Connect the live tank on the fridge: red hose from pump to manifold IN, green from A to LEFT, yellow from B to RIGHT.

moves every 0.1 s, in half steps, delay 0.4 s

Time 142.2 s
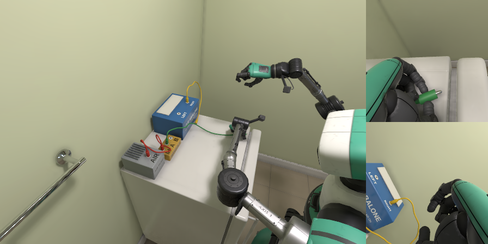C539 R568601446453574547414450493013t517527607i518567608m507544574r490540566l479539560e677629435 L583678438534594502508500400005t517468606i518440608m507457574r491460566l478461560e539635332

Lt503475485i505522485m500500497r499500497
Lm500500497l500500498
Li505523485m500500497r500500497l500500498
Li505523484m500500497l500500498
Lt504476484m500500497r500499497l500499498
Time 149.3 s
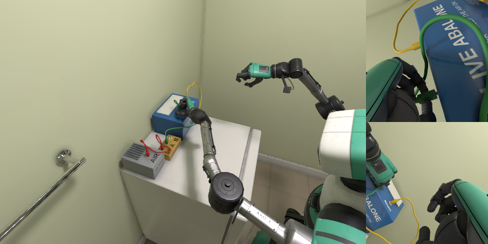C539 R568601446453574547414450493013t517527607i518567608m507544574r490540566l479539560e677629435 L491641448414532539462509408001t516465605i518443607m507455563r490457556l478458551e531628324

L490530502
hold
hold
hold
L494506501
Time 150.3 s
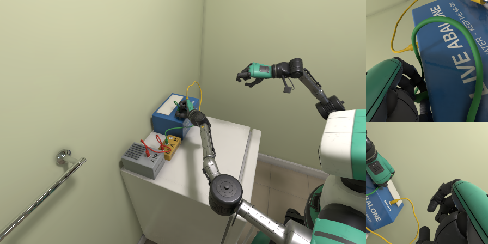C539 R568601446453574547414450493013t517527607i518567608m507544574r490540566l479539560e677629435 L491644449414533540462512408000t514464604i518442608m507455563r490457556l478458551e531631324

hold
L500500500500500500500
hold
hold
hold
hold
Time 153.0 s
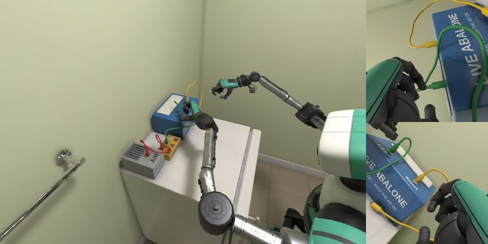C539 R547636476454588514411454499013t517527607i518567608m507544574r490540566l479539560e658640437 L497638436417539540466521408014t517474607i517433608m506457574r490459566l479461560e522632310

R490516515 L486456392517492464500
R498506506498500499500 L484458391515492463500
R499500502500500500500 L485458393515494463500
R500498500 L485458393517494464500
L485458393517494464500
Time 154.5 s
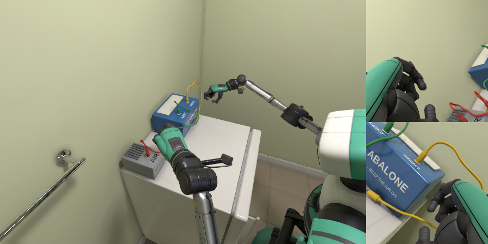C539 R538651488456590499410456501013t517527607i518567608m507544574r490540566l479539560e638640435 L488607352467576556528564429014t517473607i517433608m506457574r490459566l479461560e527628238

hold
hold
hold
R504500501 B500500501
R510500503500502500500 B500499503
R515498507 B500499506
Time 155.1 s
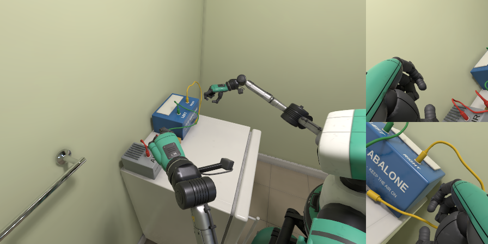C539 R538651488456590499410456501013t517527607i518567608m507544574r490540566l479539560e638640435 L487604346471577558534564432014t517473607i517433608m506457574r490459566l479461560e530628233

R521498509500504500500 B500499508
R527500512500504500500 B500499511
R531500516500506500500 B500498513
R536498517500506500500 B500497515
R540498521500506500500 B500497516
R545498522500508500500 B500497518
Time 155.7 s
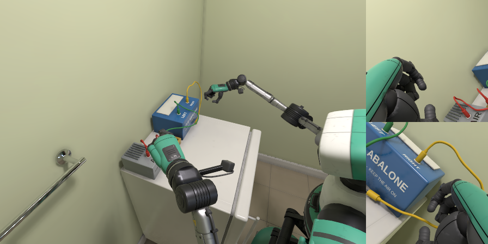C539 R539651488456590499410456501013t517527607i518567608m507544574r490540566l479539560e639640436 L486604344470577557535564432014t517473607i517433608m506457574r490459566l479461560e532628232

R547498521500508500500 B499497520
R550500521500508500500 B499496522
R553498524500508500500 B500496523
R555498528500510500500 B500496523
R557500529500510500500 B500497524
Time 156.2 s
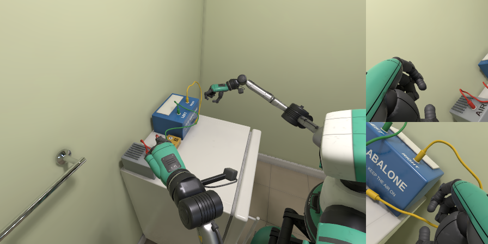C539 R539651489456590499410456501013t517527607i518567608m507544574r490540566l479539560e641642438 L485604337467577555539564434014t517473607i517433608m506457574r490459566l479461560e537628227

R558498527500510500500 B500496524
R558496525500510500500e551492504 B500496524
R556498526500508500500e550490503 B499496524
R556500526500508500500 B500496524
R555498525500510500500 B500496523
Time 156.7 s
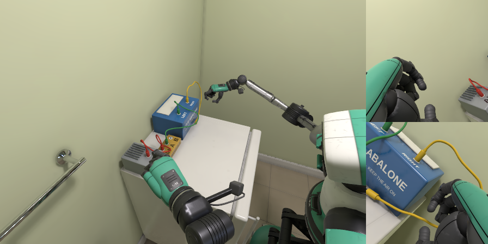C539 R539651489456590500410456501013t517527607i518567608m507544574r490540566l479539560e644643441 L485604324462577552545564438014t517473607i517433608m506457574r490459566l479461560e545628220

R552500525498510499500 B500497522
R549500523498508499500 B500497521
R546496520500506500500 B500497519
R541498519500506500500 B499497518
R539500519500506500500 B499497516
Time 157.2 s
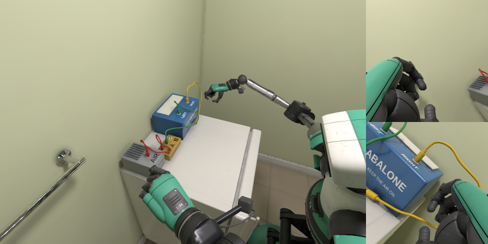C539 R539651489456590500410456501013t517527607i518567608m507544574r490540566l479539560e647641444 L485605312458577549550564442014t517473607i517433608m506457574r490459566l479461560e555628214

R534498515500506500500 B500497514
R527498515 B500498512
R519500511500504500500 B500499510
R515498507 B500499507
R512498505 B500499505
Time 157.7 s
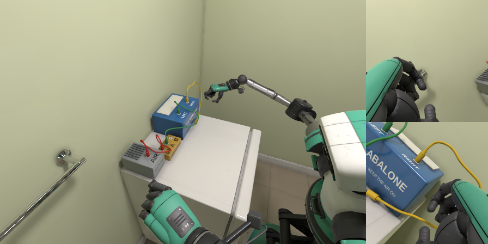C539 R539651488456590499410456501013t517527607i518567608m507544574r490540566l479539560e649639446 L486604303455577546554564445014t517473607i517433608m506457574r490459566l479461560e563628209

R507500504
hold
hold
hold
R493504502
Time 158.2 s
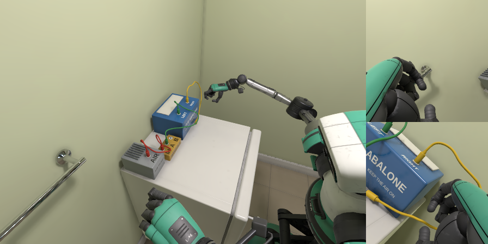C539 R538651488456590499410456501013t517527607i518567608m507544574r490540566l479539560e649637446 L487604298454577545555564447014t517473607i517433608m506457574r490459566l479461560e566628207

R483512504
R470524508500502500500
R460534511500504500500
R454540511
R455542510
R466538506502502501500
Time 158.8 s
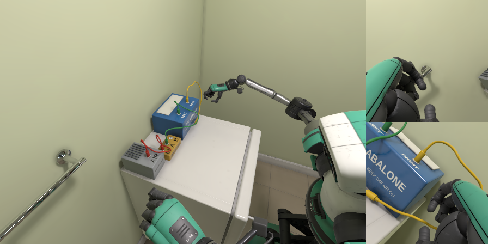C539 R538651489456590499410456501013t517527607i518567608m507544574r490540566l479539560e647638446 L487604298453577544555564447014t517473607i517433608m506457574r490459566l479461560e566628207

R476530504
R487520503
R492512501
hold
hold
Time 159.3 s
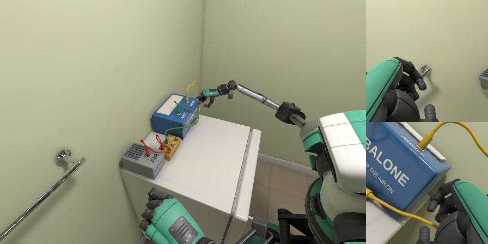C539 R527661492456590499410456502013t517527607i518567608m507544574r490540566l479539560e636644445 L487604298453577544555564447014t517473607i517433608m506457574r490459566l479461560e566628207

hold
R501500498
hold
Rt501505500i500495500
hold
Ri500495500
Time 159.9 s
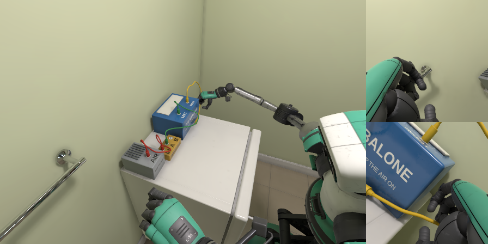C539 R524665492455589500411455503013t517527607i518567608m507544574r490540566l479539560e634645445 L487604298453577544555564447014t517473607i517433608m506457574r490459566l479461560e566628207

Ri500495500
Rt500501500i501495500
Rt500502500i501495500
Rt500503500i501495500
Rt500504500i500495500
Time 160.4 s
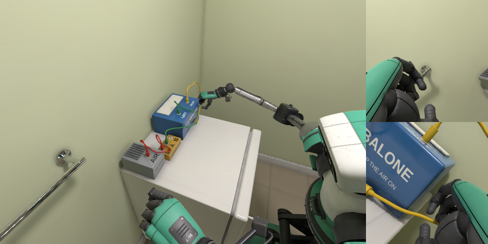C539 R524665492455589500411455503007t518531607i518562608m507544574r490540566l479539560e634645445 L487604298453577544555564447014t517473607i517433608m506457574r490459566l479461560e566628207

Ri500495500
Rt500503500i501495500
Rt500503500i501495499
Rt500503499i501495498
Rt500505499
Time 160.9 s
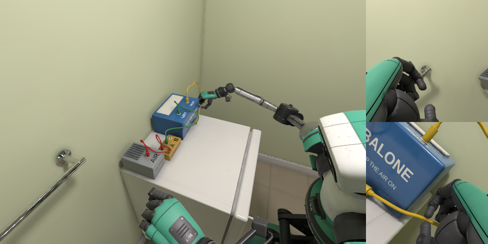C539 R524665492455589500411455503000t518535607i519555608m507544574r490540566l479539560e634645445 L487604298453577544555564447014t517473607i517433608m506457574r490459566l479461560e566628207

Rt500502499i500499499
Rt500505497i500495497m500500499r500500499l500500499
Rt501509495i502492494m500500497r500500497l500500497
Rt501511493i502489492l501500497
Rm500500497r500500497
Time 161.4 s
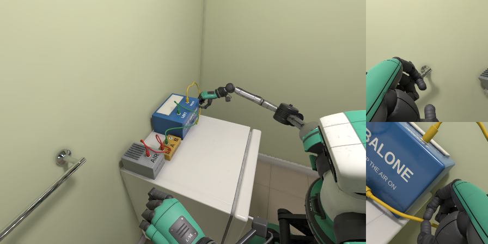C539 R524665492455589500411455503000t518537608i520551609m507544574r490540566l479539560e634645445 L487604298453577544555564447014t517473607i517433608m506457574r490459566l479461560e566628207

Rm500500497r500500497l501501497
Rm500500497
Ri501490493m500500497r500500497l500500498
Rm500500497r500501497l500500498
Rm500500497l500500498
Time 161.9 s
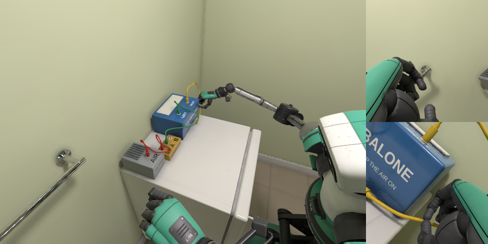C539 R524665492455589500411455503000t518537607i520551608m507544571r490540563l479539557e634645445 L487604298453577544555564447014t517473607i517433608m506457574r490459566l479461560e566628207

Rm500500497r500501498l500501498
Rm500500497r500501498
Rt500509494i501492494m500500499r500501499
Rt500502497i500501497m500500504r500499502l500500503
Rt500494499i498511499m500500506r500499506l500499504
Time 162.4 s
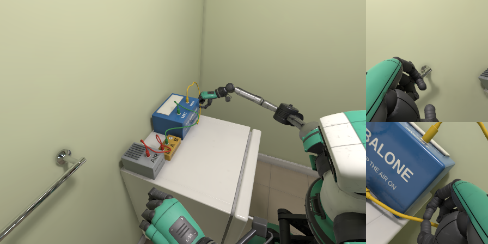C539 R524665492455589500411455503000t518537607i520551608m507544566r490541558l479540553e634645445 L487604298453577544555564447014t517473607i517433608m506457574r490459566l479461560e566628207

Rt499491501i498514500m500500506l500499507
Rt499490502i497513501m499500506
Rt500495500i499506500m499500505r500500502
Rt500499499r500500502
Rr500500502
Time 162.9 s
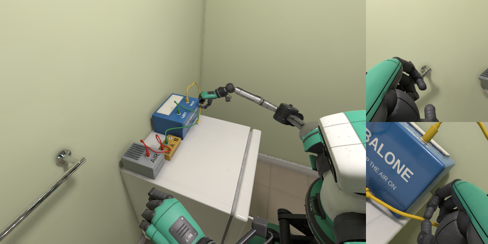C539 R524665492455589500411455503000t518537605i520554607m507544568r490540560l478540554e634645445 L487604298453577544555564447014t517473607i517433608m506457574r490459566l479461560e566628207

Ri500499500r500500502
hold
R499500502503502500500
R500500503508504499500
R500502503513506497500
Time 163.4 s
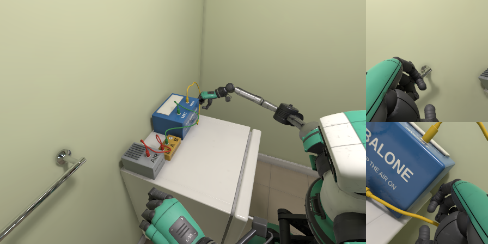C539 R524665492455589500411455503012t518528606i518566607m506543574r490540565l478539559e634645445 L487604298453577544555564447014t517473607i517433608m506457574r490459566l479461560e566628207

R502502504514508499500
R500502503514508499500
R499502504514506499500
R497500503510504501500
R500500500504502501500
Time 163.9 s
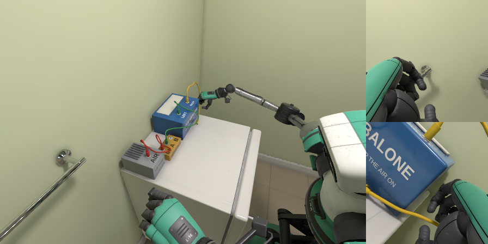C539 R524665493456590507410456503011t517528606i518566608m506543574r490540566l478539559e635645445 L487604298453577544555564447014t517473607i517433608m506457574r490459566l479461560e566628207

hold
hold
R500500500
R499502502t500505500i500495500
R496506502
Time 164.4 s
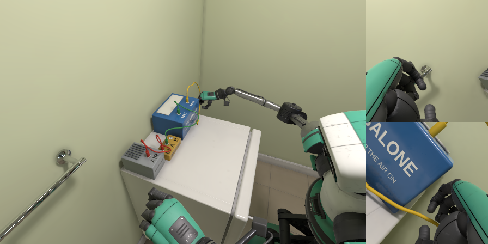C539 R524666494457588517411455503011t517528606i518566608m506543574r490540566l478539559e638644446 L487604298453577544555564447014t517473607i517433608m506457574r490459566l479461560e566628207

R496506502i501495500
R497504500i501495500
Rt500501500i501495500
Rt500502500i500495500
Rt500503500i500495500
Rt500503500i500495500
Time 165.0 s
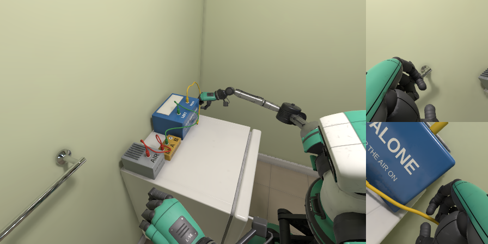C539 R523667494457588517411455503004t518533606i518561608m506543574r490540566l478539559e637645445 L487604298453577544555564447014t517473607i517433608m506457574r490459566l479461560e566628207

Rt500503500i501495499
Rt500503500i501495499
Rt500504499i501494498
Rt500500499i500498499
Rt500504498i500496497m500500499r500500499
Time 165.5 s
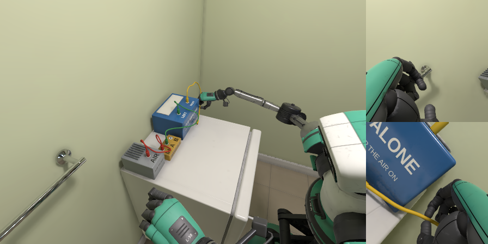C539 R523667494457588517411455503000t518536607i519555608m506543574r490540566l478539559e637645445 L487604298453577544555564447014t517473607i517433608m506457574r490459566l479461560e566628207

Rt500507497i501493496m500500497r500500497l501500497
Rt501507497
Rm500500497r500500497
Rm500500497r500500497l501500498
Ri501493496m500500497l501500498
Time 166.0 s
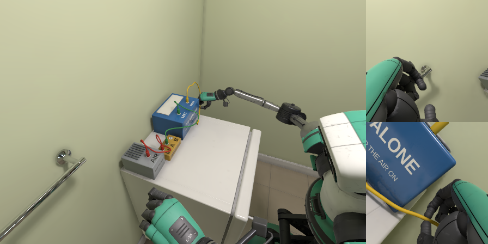C539 R523667494457588517411455503000t518536607i519553609m506543573r490540565l478539559e637645445 L487604298453577544555564447014t517473607i517433608m506457574r490459566l479461560e566628207

Rm500500497r500500497l500500498
Rm500500497l500500498
Rm500500497r499500497l500500498
R501498498m500500497r499501498l500501498
R508498496500498500500m500500497l500501498
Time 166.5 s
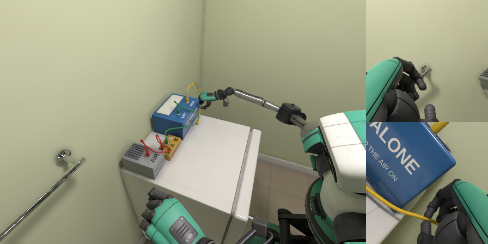C539 R523667494457588517411455503000t518536607i519553609m506544569r491540561l479539555e637645445 L487604298453577544555564447014t517473607i517433608m506457574r490459566l479461560e566628207

R518498494498496499500m500501498r500501499
R529498490497492497500r500501499l500501499
R538496482497488497500m500501499r500501499
R542498472494484495500r500501499l500501499
R542500462491482489500r500501499
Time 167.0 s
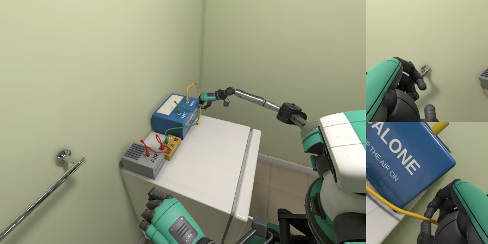C539 R524667494456589516410456502000t518536607i519553609m506544564r490541557l479540552e638645445 L487604298453577544555564447014t517473607i517433608m506457574r490459566l479461560e566628207

R532502449488480483500r500501499
R522504440488480480500
R513510435487482478500
R507512435488482477500
R500514440490484478500e477502502
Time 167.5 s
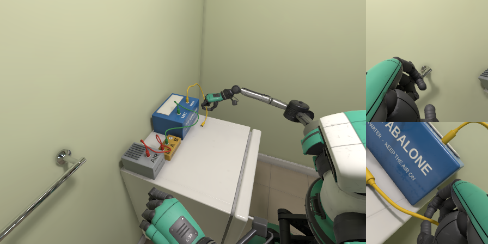C539 R534667486461592507408461493000t518536607i519553609m506545563r490542556l478542551e646641446 L487604298453577544555564447014t517473607i517433608m506457574r490459566l479461560e566628207

R497516448491486480500
R493516458493488484500
R494514469495490488500
R497510479496494492500
R497506487499496494500
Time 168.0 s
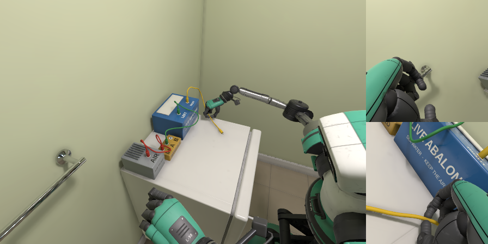C539 R537671469479598493404478481000t518536607i519553609m506545563r490543556l478542551e645641446 L487604298453577544555564447014t517473607i517433608m506457574r490459566l479461560e566628207

R498502493500498497500
hold
hold
Ri501494496
Rt500502498i500499498m500500502r500499502l500499501
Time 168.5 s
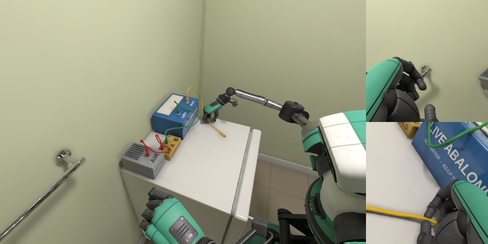C539 R536674463489599489404486475000t518536607i519553609m506545563r490543556l478542551e640643446 L487604298453577544555564447014t517473607i517433608m506457574r490459566l479461560e566628207

Rt500495499i499508499m500499507r500499503l501499503
Rt499491500i498513499m500497508r500499506l501498505
Rt499490501i498513500m500499508r500499505
Rt500494500m500500505l500499503
Rt500498500i500502500m500501503r500500502
Rr500500502l500500502
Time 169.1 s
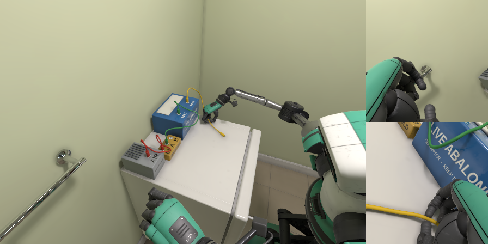C539 R536674463489599488404486475001t518534606i518557608m506544567r490542558l478541553e640643446 L487604298453577544555564447014t517473607i517433608m506457574r490459566l479461560e566628207

R501498498r500500502
R503494497r500500502l500500502
R504486495497498497500r500500502
R507478488494494495500l501500502
R512474479491490492500
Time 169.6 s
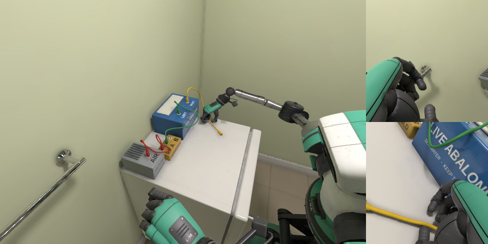C539 R536674463489599488404486475014t517527606i517567608m506543574r490541563l478539557e640643446 L487604298453577544555564447014t517473607i517433608m506457574r490459566l479461560e566628207

R521474468489486488500
R526476459484484484500
R531482450480480481500
R532488449478478479500
R530490452480480481500
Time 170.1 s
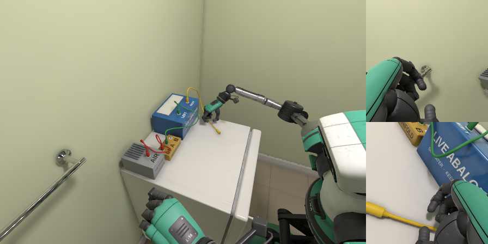C539 R538669459494598483405489471014t517527606i517567608m506543574r490541566l479539560e639642446 L487604298453577544555564447014t517473607i517433608m506457574r490459566l479461560e566628207

R526492459483484483500
R519494471488488490500
R513498482492492494500
hold
hold
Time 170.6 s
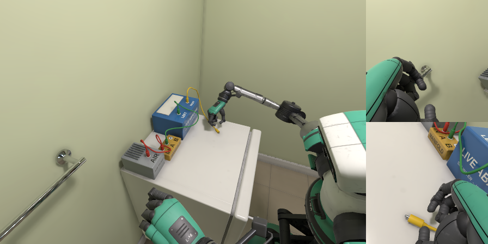C539 R547666446514594469410499455014t517527606i517567608m506543574r490541566l479539560e636642446 L487604298453577544555564447014t517473607i517433608m506457574r490459566l479461560e566628207

hold
R496504502500502500500
R493510502498506499500
R491520505498508499500
R489526507500508500500
R491528505500508500500
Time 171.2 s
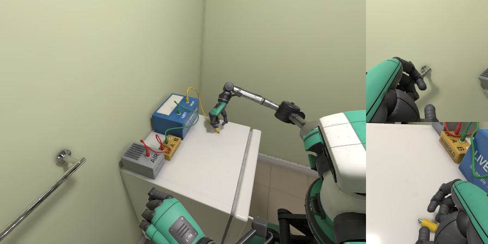C539 R550665443520592465413500451014t517527606i517567608m506543574r490541566l479539560e635643446 L487604298453577544555564447014t517473607i517433608m506457574r490459566l479461560e566628207

R492526504500508500500
R495520503
R499512502
hold
hold
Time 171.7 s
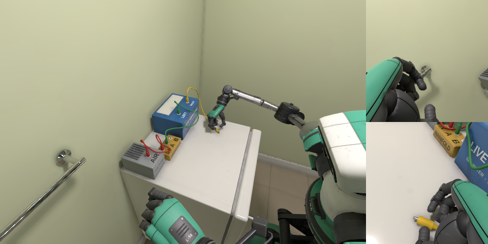C539 R547671444518591463410500457014t517527606i517567608m506543574r490541566l479539560e635644445 L487604298453577544555564447014t517473607i517433608m506457574r490459566l479461560e566628207

hold
R501502498
R501506498
R500508500
R500508500
R500508500
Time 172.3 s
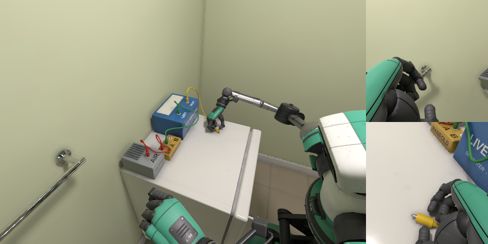C539 R546674445517591463409500459014t517527606i517567608m506543574r490541566l479539560e635645445 L487604298453577544555564447014t517473607i517433608m506457574r490459566l479461560e566628207

R500508500
R500508500e504494501
R500500500e500500500
Rm500500501
hold
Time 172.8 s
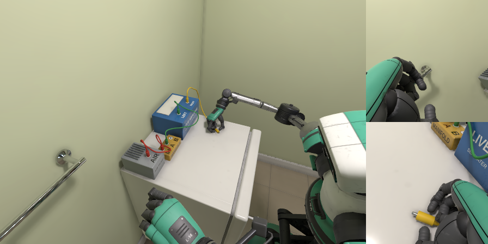C539 R546676444517591463409500459014t517527606i517567608m506543574r490541566l479539560e636646445 L487604298453577544555564447014t517473607i517433608m506457574r490459566l479461560e566628207

hold
hold
hold
R501498498t500501500
Rt500505500i500495500
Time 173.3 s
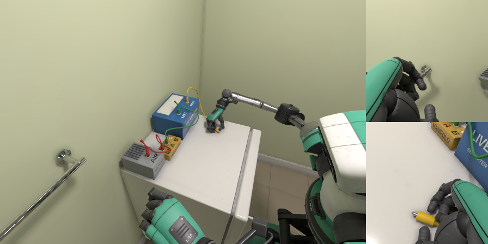C539 R546676444517591463409500459014t517527606i518567607m506543574r490541566l479539560e635646445 L487604298453577544555564447014t517473607i517433608m506457574r490459566l479461560e566628207

hold
Ri500495500
Rt500502500i500495500
Ri500495500
Rt500502500i500495500
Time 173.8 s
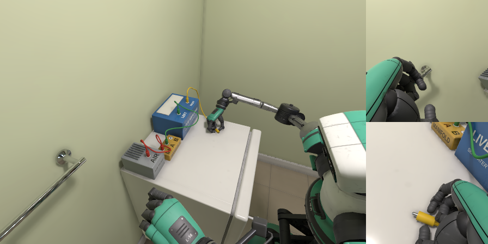C539 R546676444517591463409500459010t517529606i518564608m506543574r490541566l479539560e636646445 L487604298453577544555564447014t517473607i517433608m506457574r490459566l479461560e566628207

Rt501503498i501496498m500500499l500500499
Rt502513493i503488492m500500497r500500498l500500498
Rt503522486i505480485r500500497l500500497
Rt503526484i504476483m500500497
Rm500500497r500500497l501500497
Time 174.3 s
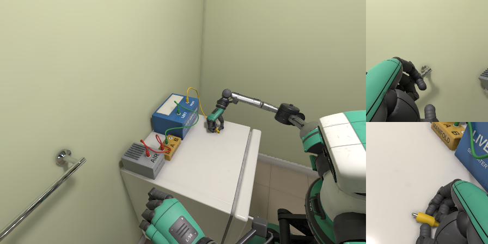C539 R546676444517591463409500459004t517532607i518559608m506543574r490541566l479539560e636646445 L487604298453577544555564447014t517473607i517433608m506457574r490459566l479461560e566628207

Rm500500497r500500497
Rm500500497l501501498
Ri505477482m500500497r500500497l500500498
hold
Rm500500497r500501497l500500498
